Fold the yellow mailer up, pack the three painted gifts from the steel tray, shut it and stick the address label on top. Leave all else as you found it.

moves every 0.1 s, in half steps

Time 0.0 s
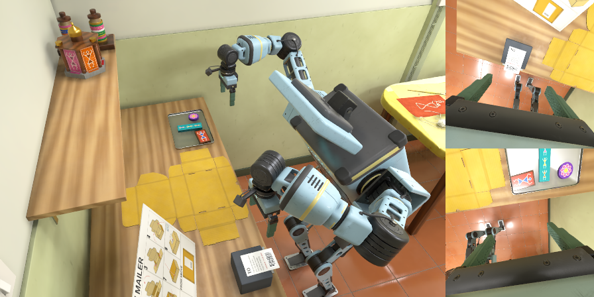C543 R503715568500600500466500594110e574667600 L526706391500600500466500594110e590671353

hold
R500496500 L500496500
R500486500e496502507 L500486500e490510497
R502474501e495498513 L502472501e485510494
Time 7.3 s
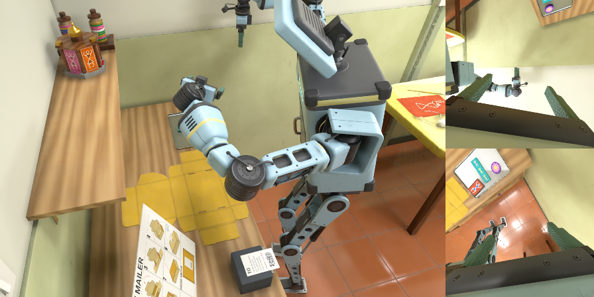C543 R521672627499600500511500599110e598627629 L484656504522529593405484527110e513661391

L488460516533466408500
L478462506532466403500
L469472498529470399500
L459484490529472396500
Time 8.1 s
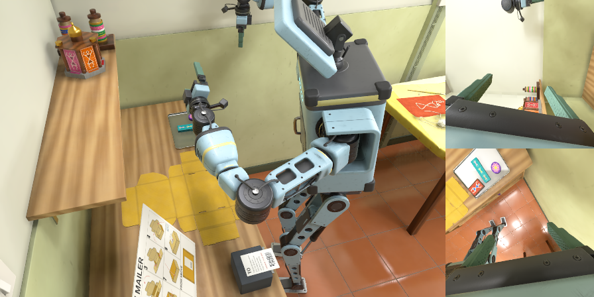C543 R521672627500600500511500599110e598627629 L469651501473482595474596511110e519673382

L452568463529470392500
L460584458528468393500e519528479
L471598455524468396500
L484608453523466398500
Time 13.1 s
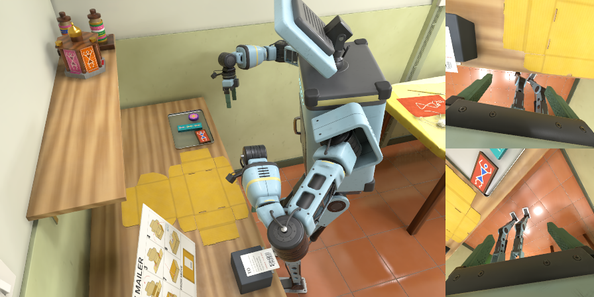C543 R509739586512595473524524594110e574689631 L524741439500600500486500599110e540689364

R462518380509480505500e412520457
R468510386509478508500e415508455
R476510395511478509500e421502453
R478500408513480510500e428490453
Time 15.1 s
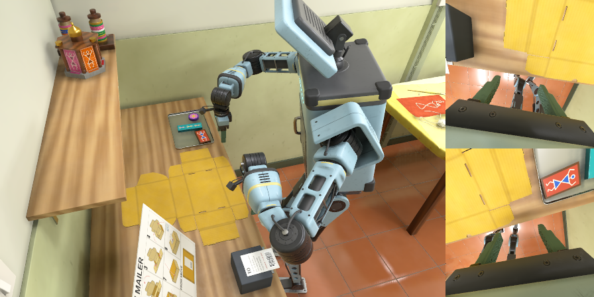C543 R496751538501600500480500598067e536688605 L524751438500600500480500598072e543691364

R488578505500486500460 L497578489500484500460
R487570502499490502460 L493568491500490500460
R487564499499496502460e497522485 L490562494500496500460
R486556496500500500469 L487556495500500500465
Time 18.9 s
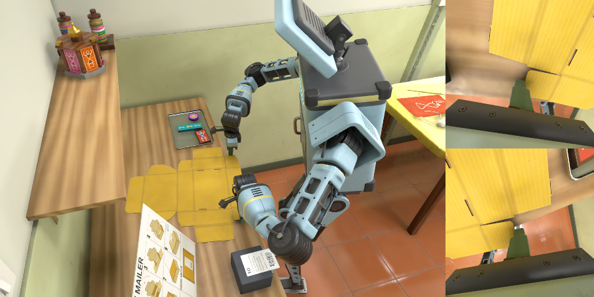C543 R507774533499600503491497600000e541704600 L518774436501600498489503599000e544700367

R555482458492524498500 L471482502506526501500
R543476455492520498500 L473474510506522501500
R532474458494514499500 L477474512506518501500
R519490483494508499500 L485490498
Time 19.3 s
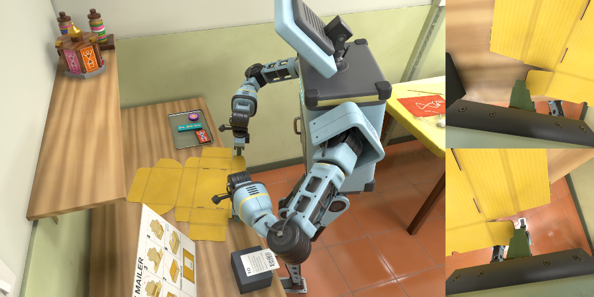C543 R518768527500600503508497600000e540704599 L512768434500600498507502600000e542697367

R510512511 L493512480505504499500
R504536516 L499536478
R501546510 L499546490
R500534493 L500536507
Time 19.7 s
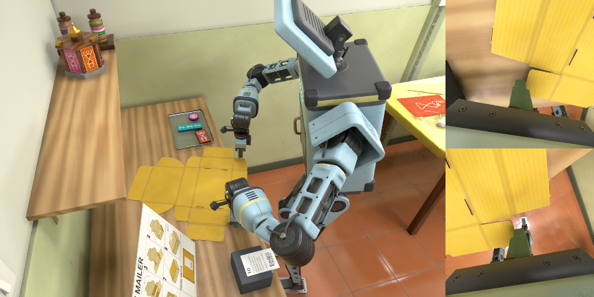C543 R519775529501600500510500600000e544707602 L511775431501600500509500600000e544698365

R497510477 L501510522502500501500
R497484473493498500500 L504484525507500500500e494494503
R499466469485498503500 L503466530514500499500e497484494
R499458467480498502500 L503458534519500500500
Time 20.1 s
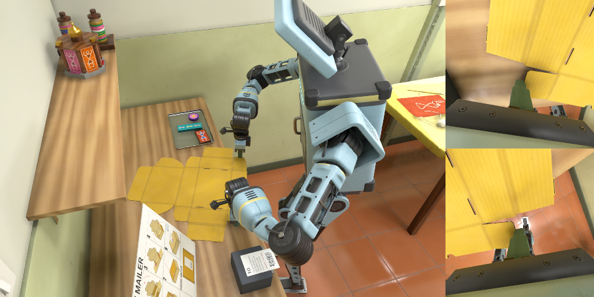C543 R518772527500600498510502599000e543707601 L511772433501600502509498600000e544697365

R499464462478498501500 L504462540522500499500
R499468458478498501500e496494502 L505470542522500499500
R499476455481498500500e495496497 L504476544520500498500
R497480459486500501500 L503480541514500499500
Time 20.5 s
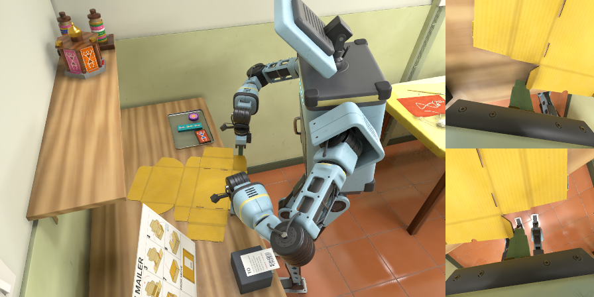C543 R518766520499599484509516598000e543706602 L512766441502599516509484598000e544695364

R496480460490500501500 L503480539512500500500
R499492458493500500500 L505492542
R496500456 L504500544
R495508453 L505508547
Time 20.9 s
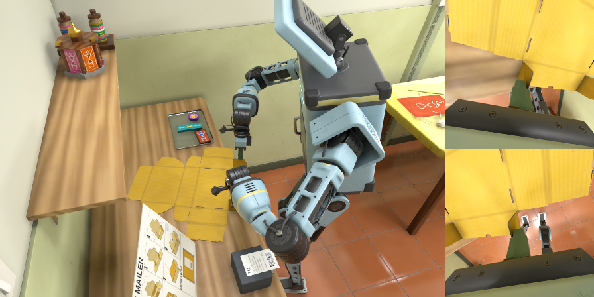C543 R517763510498598479509521597000e540707596 L513763450502598521509479597000e541698368

R495514453 L505514547
R497526459 L504526544
R496536463 L504534537
R497542473 L503542527
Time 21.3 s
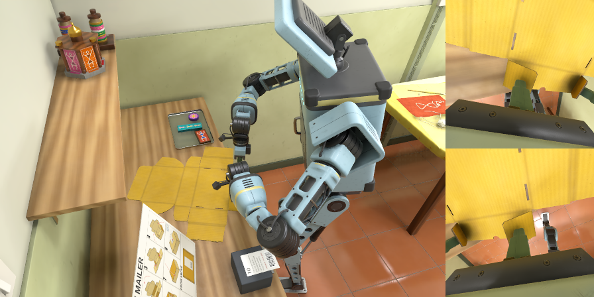C543 R516768501499598479509521597000e538711588 L514768459502598520509479597000e537704375

R499542483 L501544517
R500528493 L502528508
R502506501e496496500 L501506498
R501470517502500501500 L497470482497500501500
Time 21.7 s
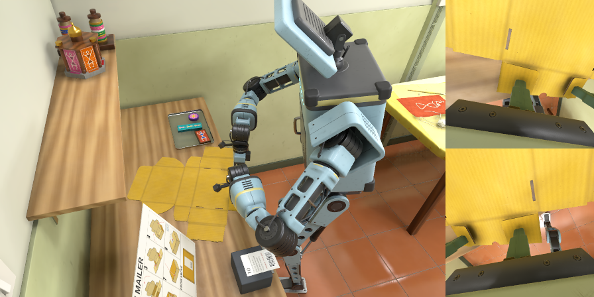C543 R516774499498598479509521597000e538713585 L514774461502598521509479597000e537708378

R502446536504500500500 L496444463496500500500e499460469
R503444558510500499500 L494444443493500500500e507450460
R505460570513500498500 L491462429488500500500
R492482577513500498500 L475482427486500501500
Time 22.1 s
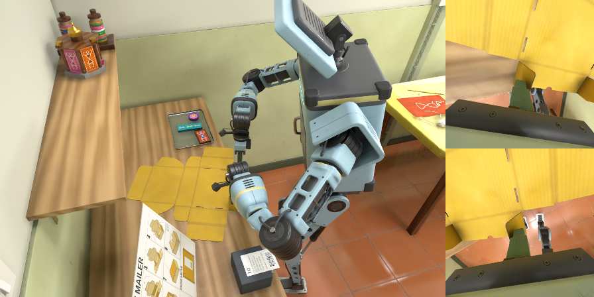C543 R517763510498599485509515598000e538706593 L512763450502599515509485598000e538699370

R473498577514500496500 L460496430486500501500
R452504569513500498500 L441504442490500501500
R437506560510500499500 L426506452492500502500
R423508548507500500500 L415510466493500500500
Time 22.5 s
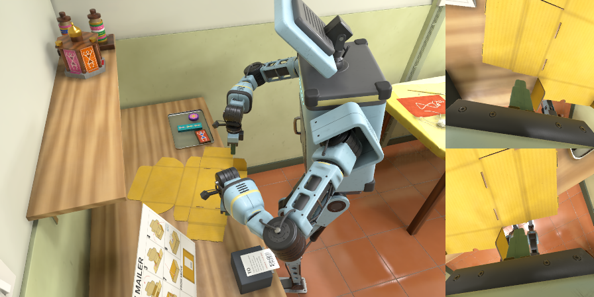C543 R508763525500600494509506599000e539702600 L501763437501600507509493599000e539695368

R414510540507500500500 L407510477493500500500
R410512531e475484479 L408512487495500501500
R411512524503500499500e474486473 L409512493495500501500e458502540
R412514520503500502500e473492463 L410514496e456502546
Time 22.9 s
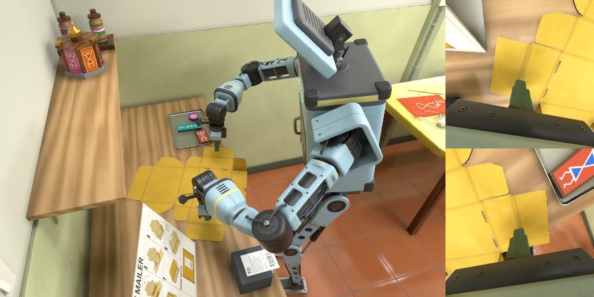C543 R489766532501600497509503600000e534699596 L481766433501600502509497600000e531696376

R414516516503500502500e473494456 L412514499497500501500
R420518513503500502500 L420518502496500502500
R426522512 L426522503
R437528509502500501500 L437528505
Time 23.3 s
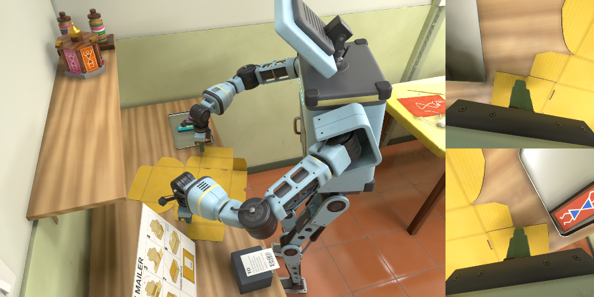C543 R471770536501600499509501600000e529698585 L463770433501600500509500600000e522697387

R448528506 L449530504
R470520503 L471520502
L491506499
hold
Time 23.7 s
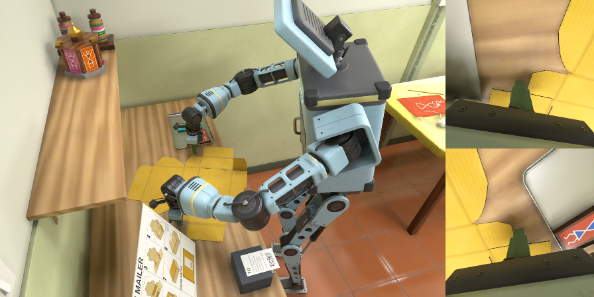C543 R464774537500600500509500600000e527699578 L456774433500600500509500600000e519699394

hold
hold
L500502500
L500502500
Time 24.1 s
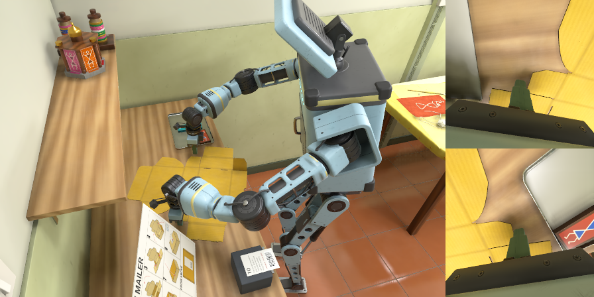C543 R464774537500600500509500600000e527699579 L456774433500600500509500600000e519699394

L500502500
hold
hold
R498514499 L498514508
R500526496500502500500 L496526514500502500500
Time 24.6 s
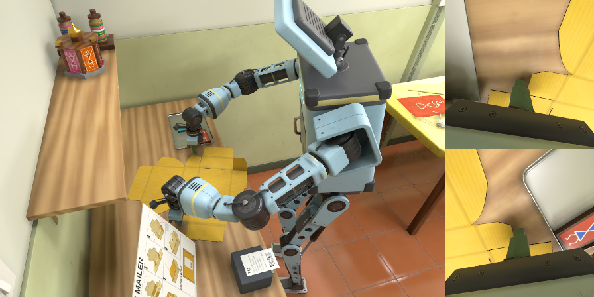C543 R464776536500600500510500600000e527700578 L456776434500600500509500600000e519700395

R502522489 L497522517
R498506487 L498506515
R497504482 L499504521
R498504480 L500504523
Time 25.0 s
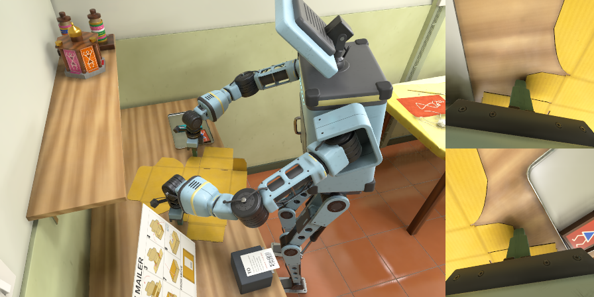C543 R464777535500600501510499599000e526701575 L456777436500600499509501600000e518701398

hold
L500504519
hold
hold
R499494483 L500496519
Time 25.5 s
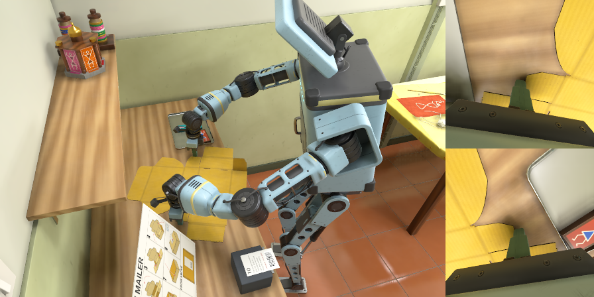C543 R464777535500600502511498599000e526701575 L456777436500600498509502600000e518701398

R497484482 L499486521
R498470480 L500472523
R499462474 L501462526
R500464472 L504464528
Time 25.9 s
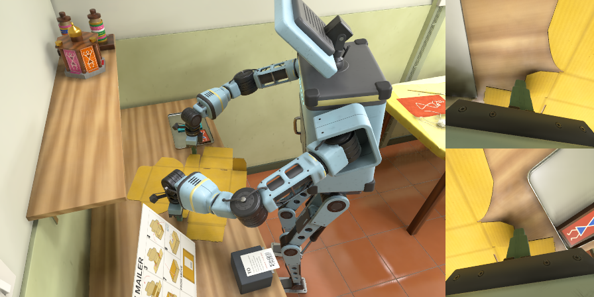C543 R464772534500600502511498599000e526699576 L455772437500600498509502600000e518699397

R499472474 L504472525
R501490494e498492511 L501490505
R505510515496498500500 L499512483
R504534521 L499536478e505506496
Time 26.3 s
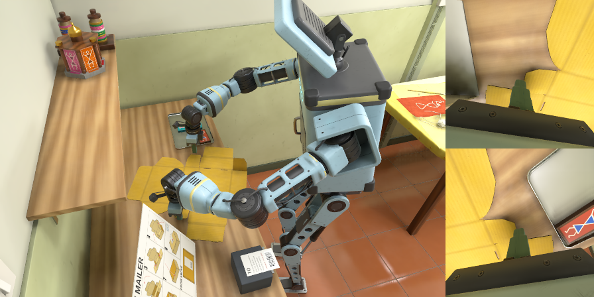C543 R464770535500600500510499600000e525697578 L455771436500600500510500600000e518698396

R500546512 L497544489e500510507
R499536490 L501532510500500500500
R497512477 L503512523
R495480476495500501500 L502482524507500500500
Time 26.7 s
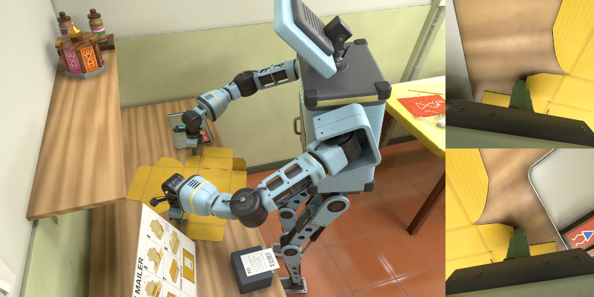C543 R464776534501600501510499599000e526700575 L455776437500600499509501600000e518700398

R498464471485500503500 L503466530514500499500
R500460465480500502500 L506460534517500499500
R499462462480498502500 L505464538520502498500
R498470460481498500500 L504470540520502498500
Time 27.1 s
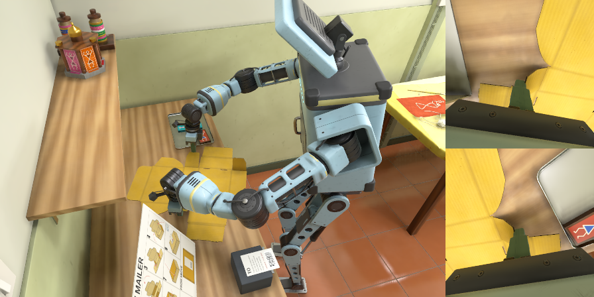C543 R463767529499599489510511599000e526698579 L456767442501599511509489599000e518698395

R499476458483500501500 L505476542518500497500
R497480459486500501500 L503480541514500499500
R495478462490500501500 L502478540512500500500
R495488458493500500500 L505488542
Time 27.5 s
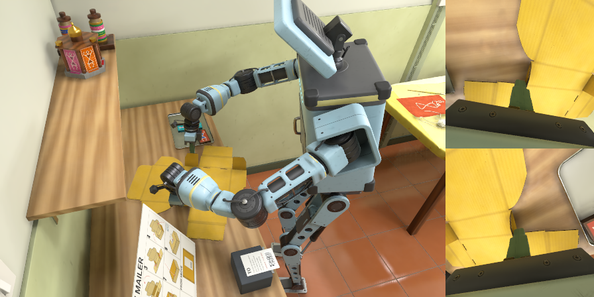C543 R463763520499598480510520598000e526698578 L457763451502598520509480597000e518698395

R497500454497500501500 L506500545
R496510451e488498461 L505510547
R495516453 L505516547
R495524458 L505526542
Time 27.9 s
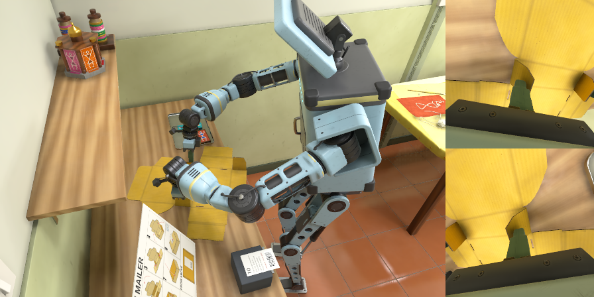C543 R462765510498598480510521597000e524698569 L458765461502598520509479597000e516700401

R496534463 L504536537
R497544473 L503544527
R499546483 L503546518e500512523
R498528492 L502530508
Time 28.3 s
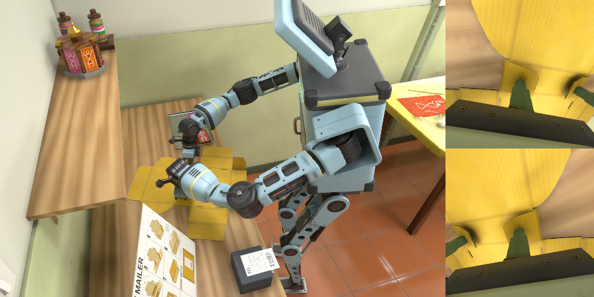C543 R461774505499598479510521597000e524701560 L458774466502598520509479597000e516703408

R499504502 L498504499
R501472517502500501500 L499470483
R504446537504500500500 L496444463496500500500
R506444557508500498500 L494444443490500501500
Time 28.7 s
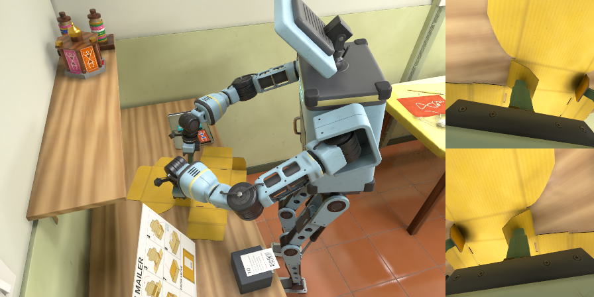C543 R462766510498598482509518598000e524699565 L458766461502598518509482598000e516701404

R511460572511500497500 L496462428487500502500
R522482580513500498500e509484568 L504482419487500502500
R533496582514500499500e516490572 L514496413488500500500
R544506579511500497500e524498574 L526506413488500500500
